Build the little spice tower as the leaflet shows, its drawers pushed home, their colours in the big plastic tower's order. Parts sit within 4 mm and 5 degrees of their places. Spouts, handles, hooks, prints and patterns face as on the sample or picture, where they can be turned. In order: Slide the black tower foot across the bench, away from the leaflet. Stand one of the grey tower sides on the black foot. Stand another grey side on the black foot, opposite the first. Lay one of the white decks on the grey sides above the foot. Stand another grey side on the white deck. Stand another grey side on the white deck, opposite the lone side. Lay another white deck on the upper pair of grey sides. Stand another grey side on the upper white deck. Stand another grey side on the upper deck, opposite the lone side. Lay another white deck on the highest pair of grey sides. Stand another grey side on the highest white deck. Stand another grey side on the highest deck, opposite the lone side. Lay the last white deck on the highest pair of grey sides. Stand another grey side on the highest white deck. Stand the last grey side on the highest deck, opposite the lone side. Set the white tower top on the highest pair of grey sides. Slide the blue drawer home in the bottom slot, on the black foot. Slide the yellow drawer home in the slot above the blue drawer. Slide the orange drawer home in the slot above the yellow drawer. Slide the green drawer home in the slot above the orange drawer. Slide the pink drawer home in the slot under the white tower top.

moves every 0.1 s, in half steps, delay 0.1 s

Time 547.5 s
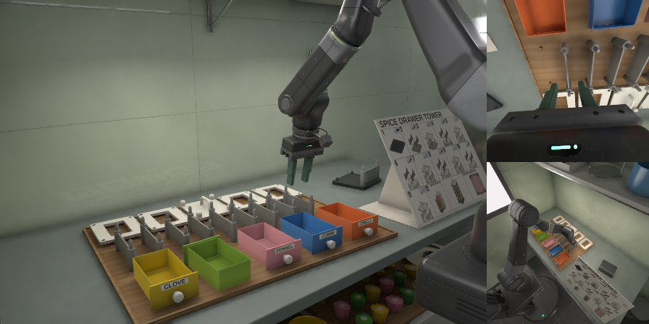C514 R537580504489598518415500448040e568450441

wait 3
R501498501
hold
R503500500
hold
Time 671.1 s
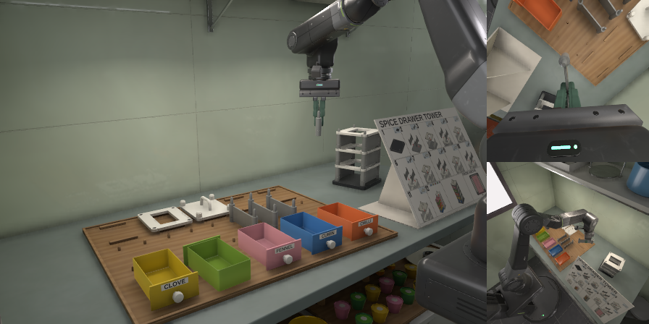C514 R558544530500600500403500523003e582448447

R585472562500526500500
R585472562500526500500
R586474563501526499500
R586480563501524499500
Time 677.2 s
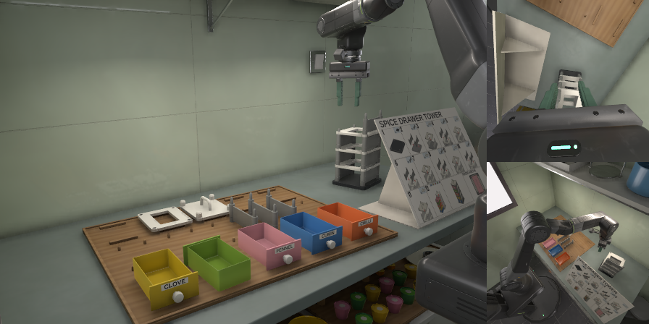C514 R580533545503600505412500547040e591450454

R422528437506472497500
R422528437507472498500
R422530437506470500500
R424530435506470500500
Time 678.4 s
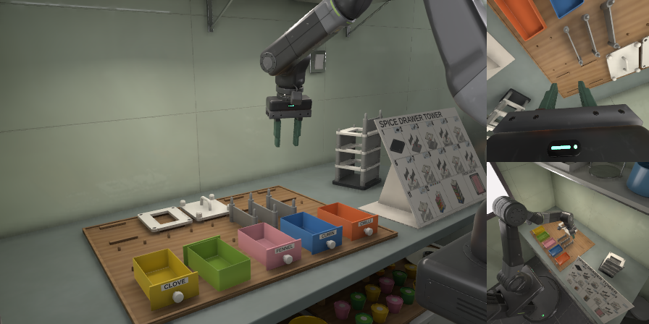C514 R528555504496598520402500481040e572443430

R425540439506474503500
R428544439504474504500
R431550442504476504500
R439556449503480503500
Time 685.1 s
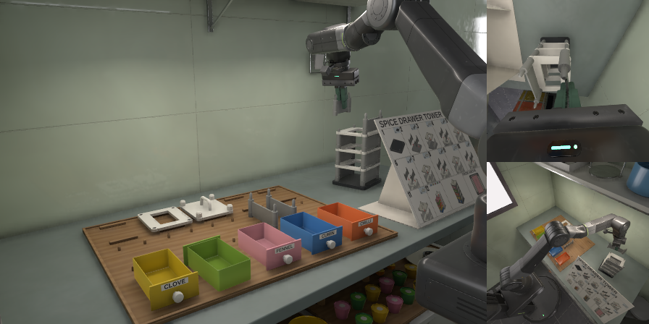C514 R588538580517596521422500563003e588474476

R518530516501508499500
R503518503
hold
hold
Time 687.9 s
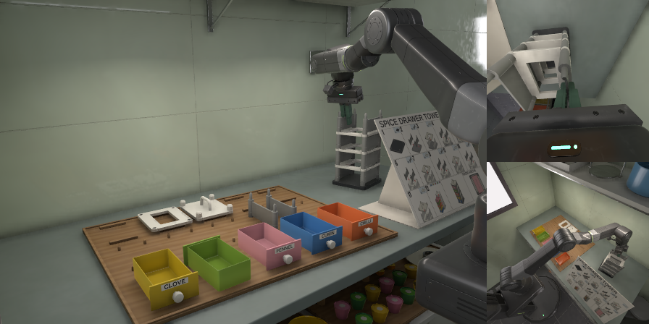C514 R593552586519596521427500568003e589483483

R500502497
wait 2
R501500496500500500537
hold
R501498499
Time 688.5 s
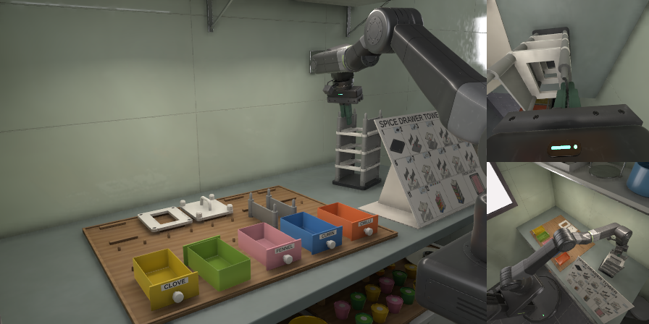C514 R593552586519596521427500568003e589483483

hold
hold
hold
R500496494
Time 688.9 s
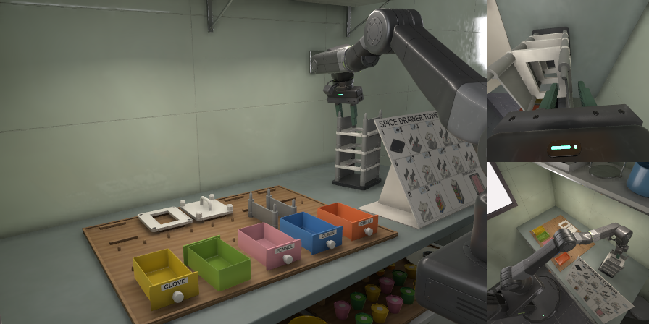C514 R593553587519596520427500568040e589484483

hold
hold
hold
R499470499
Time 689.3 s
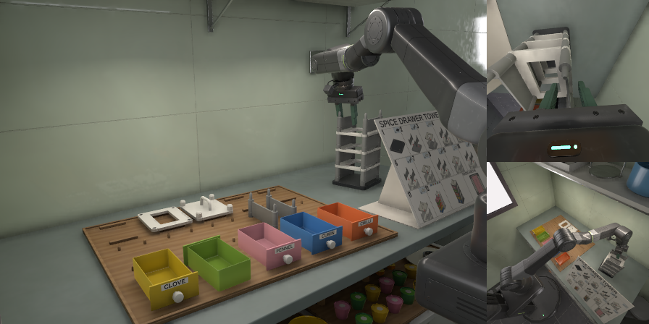C514 R593552586519596520427500568040e589483483

R500440497
R497416494
R488410489
R464424472500496500500
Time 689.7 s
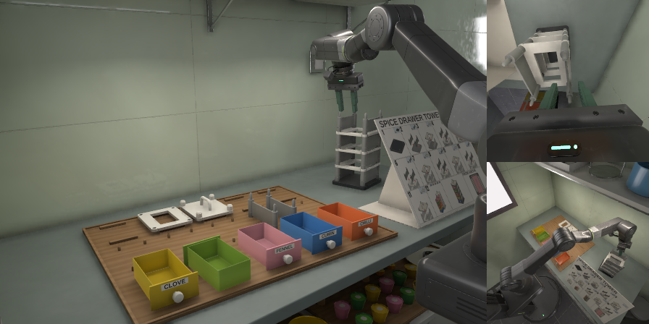C514 R592539586519596520427500568040e589482482

R437446456500492500500
R420468442500488500500
R413484438500486500500
R411496437501482499500
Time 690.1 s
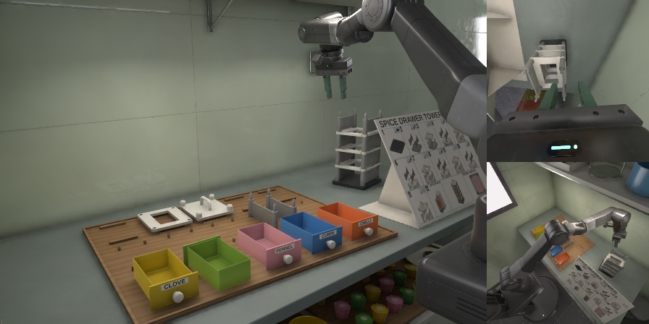C514 R578529576517596522422500562040e585472474

R411502437501482499500
R411508437500482500500
R410514438501480501500
R411518440501478501500
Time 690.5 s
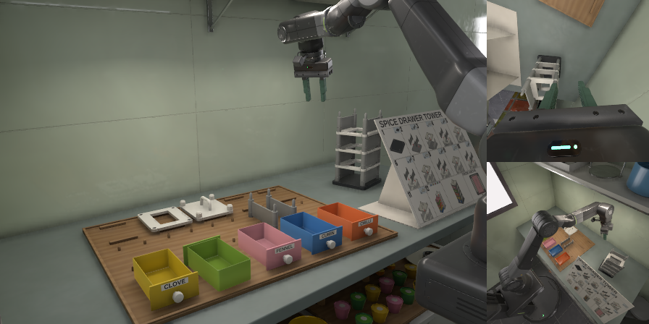C514 R558530563515596525414500551040e578462462

R413520438500478500500
R414524440500478500500
R414526440500476500500
R414526440501476501500
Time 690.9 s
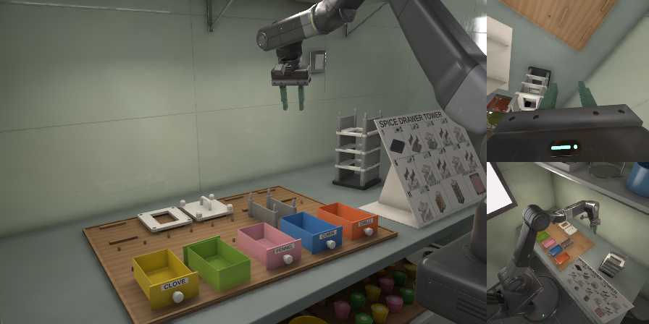C514 R538535550511596528406500535040e571457453

R414526440501476501500
R416526441501476499500
R416528441501476499500
R414528440501476501500
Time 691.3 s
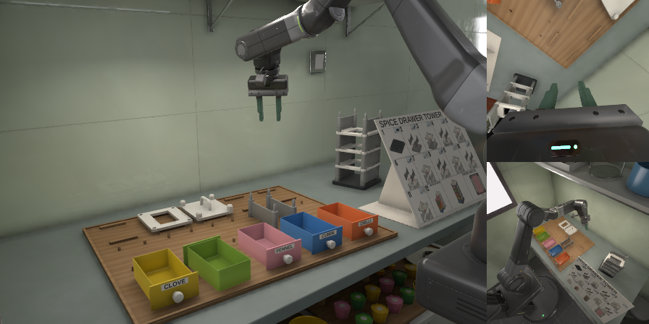C514 R519541537506595530401500517040e564456446

R414528440501476501500
R416530441501474501500
R416532441500474500500
R416530441500476500500
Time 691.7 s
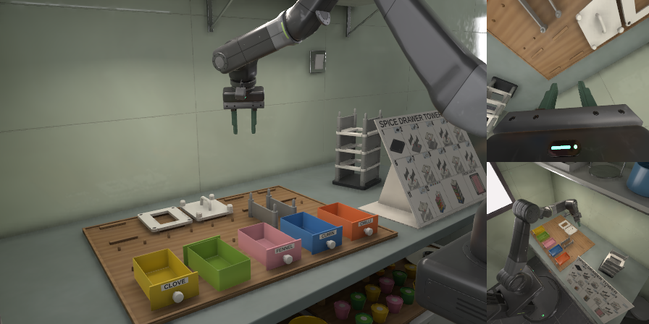C514 R500548524499595532400500498040e556458440

R416532441501478501500
R417532442501476501500
R417534442501476501500
R417534442500478503500
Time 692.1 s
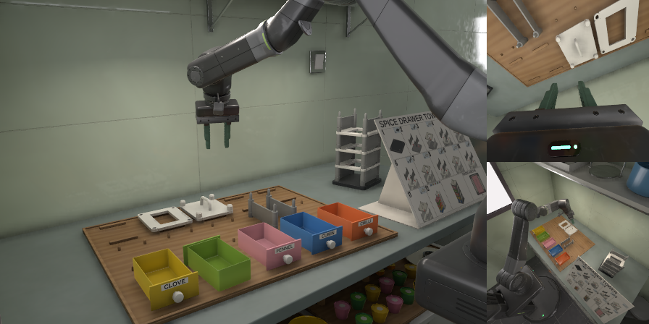C514 R480556511494595532402501480040e546462435

R417536442500478503500
R420538442501480501500
R420540442500480500500
R421542444500480500500
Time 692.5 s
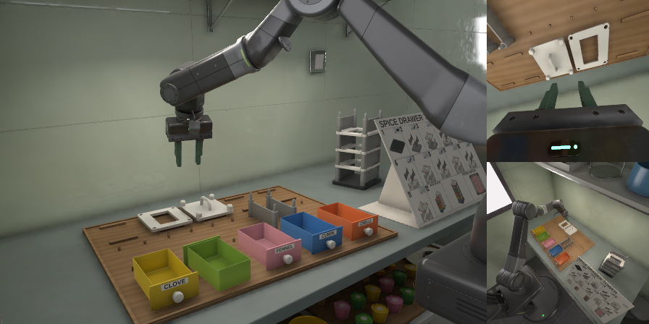C514 R461565498488594531407500464040e537469430

R424546446501482501500
R429552450500484503500
R437554456500486503500
R459548470501488501500
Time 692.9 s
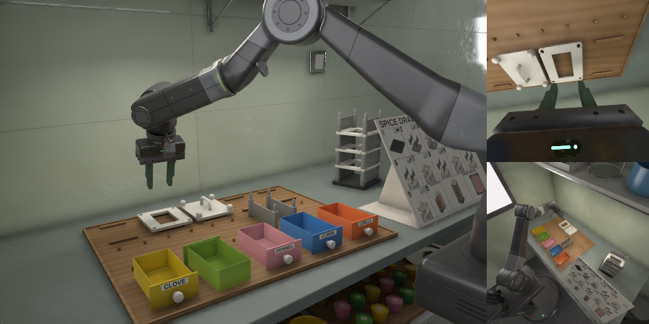C514 R444576487484594530412500452040e526480425

R481536485501492501500
R494518495
hold
hold
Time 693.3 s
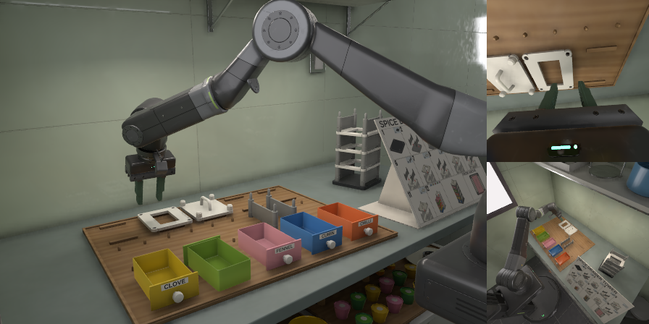C514 R440583483482594529415500448040e522487424

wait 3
R504498501
R506496503
R507496501
hold
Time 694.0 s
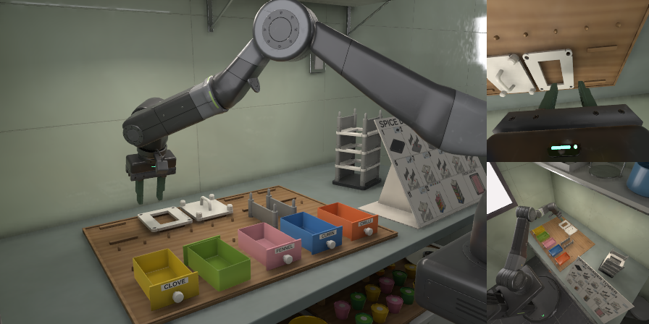C514 R440583484482594529415500448040e522487424

R503498500
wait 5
R503516500
R503536500
R501546499
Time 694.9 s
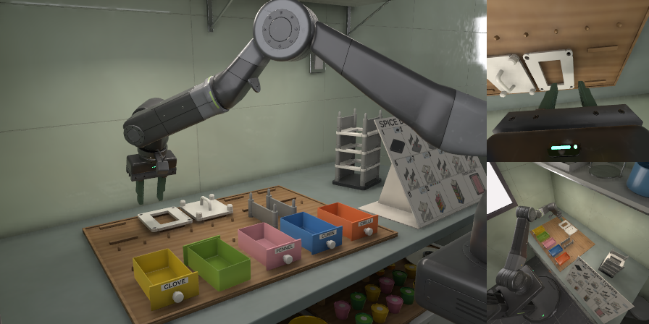C514 R440584484482594529415500448040e522487424

R503548497
R503542497
R504536498
R503528500
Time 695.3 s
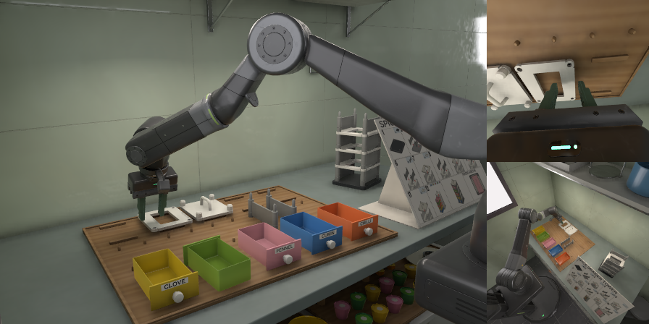C514 R440595484482594529415500448040e519493425

R503524500
R503514500
hold
hold
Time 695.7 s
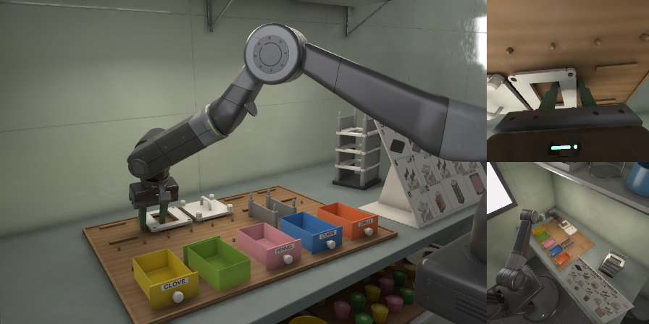C514 R440601484482594529414500448040e518497426

R503496500500500500460
hold
hold
hold
hold
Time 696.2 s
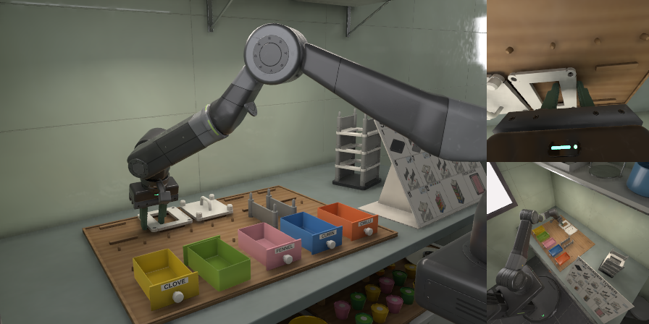C514 R440600484482594529414500448029e518497426

hold
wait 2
R503468500
R504436501
R514410508500504500500
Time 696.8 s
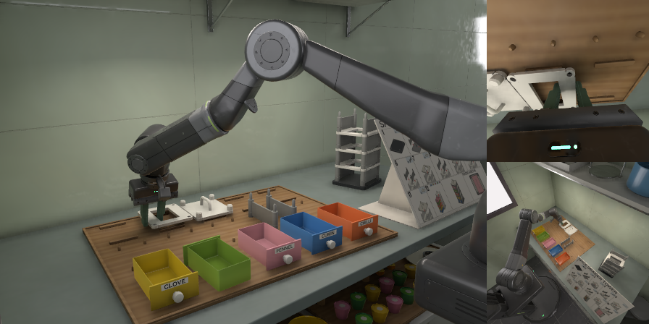C514 R440596484482594529415500448029e518495425

R528402517500508500500
R551410533500512500500
R571428547500516500500
R583444555500518500500
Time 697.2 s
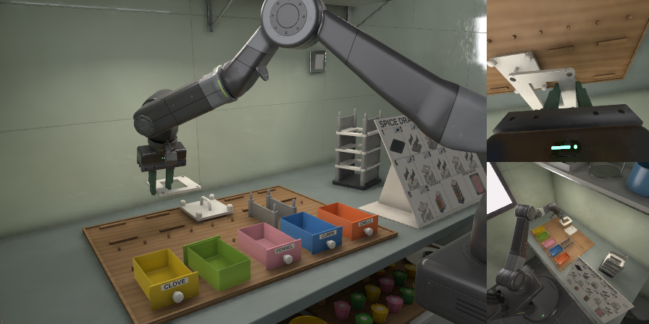C514 R448577489484594531411500454029e526482426

R589454557500518500500
R590458559500518500500
R590458559500520500500
R591460557501522499500
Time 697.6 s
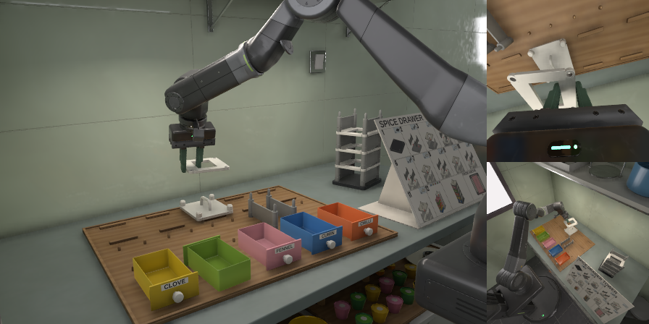C514 R467567502488594532406499467029e536470431

R591460557501522499500
R590458559500522500500
R590458559500524500500
R591460557500524497500
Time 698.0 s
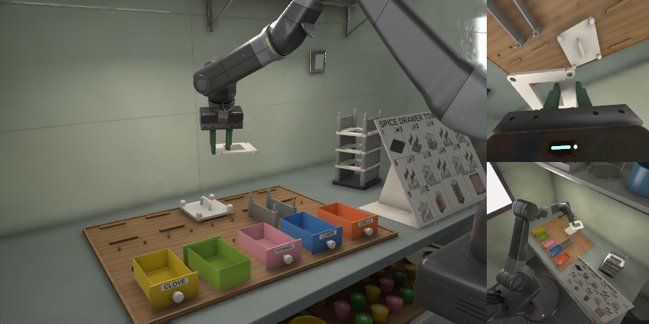C514 R487558515494594534401499484029e547462436

R591458557501524499500
R591458557500524500500
R590458556500524500500
R590460556500524500500
